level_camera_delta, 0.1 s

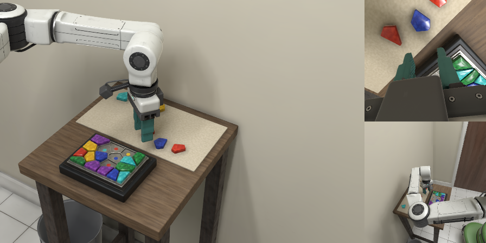R -66 768 909, 0 100 0, 41 0 -91, 39. Base. Camera 836, 3 63 78, 100 -4 0

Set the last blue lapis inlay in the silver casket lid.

R522507512500458500500 B500500500
